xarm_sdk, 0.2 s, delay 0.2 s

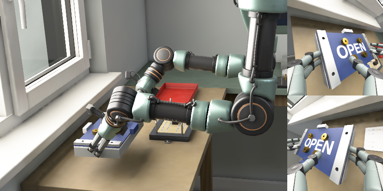R 516 -86 119, 47 57 -67, 33 -82 -47, 69, tips 0 -44 146, 12 42 147, -12 42 147. L 516 123 120, 47 -57 -67, -33 -82 46, 70, tips 0 44 146, 12 -42 146, -12 -42 146. Base. Camera 41 1328 664, 26 -91 -31, -96 -26 -5
right.set_servo_cartesian([516.0, -85.5, 118.7, -145.3, -34.9, 0.2])
right.set_gripper_position(463)
right.move_thumb(0.0, -43.8, 145.9)
right.move_index(11.5, 42.1, 146.7)
right.move_middle(-11.5, 42.0, 146.6)
left.set_servo_cartesian([516.4, 123.3, 120.2, 145.7, -35.3, -0.6])
left.set_gripper_position(469)
left.move_thumb(0.0, 44.3, 145.7)
left.move_index(11.5, -42.3, 146.2)
left.move_middle(-11.5, -42.3, 146.2)
base.move(0.0, 0.0, 0.0)

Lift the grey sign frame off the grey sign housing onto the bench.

right.set_servo_cartesian([527.5, -71.1, 68.7, -142.6, -35.1, -0.3])
right.set_gripper_position(359)
right.move_thumb(0.0, -43.7, 145.9)
right.move_index(11.5, 11.5, 141.9)
right.move_middle(-11.5, 16.1, 142.6)
left.set_servo_cartesian([528.6, 113.4, 70.8, 143.4, -35.4, -0.6])
left.set_gripper_position(369)
left.move_thumb(0.0, 44.5, 145.4)
left.move_index(11.5, -17.2, 143.1)
left.move_middle(-11.5, -13.0, 141.7)
base.move(0.0, -0.1, 0.0)
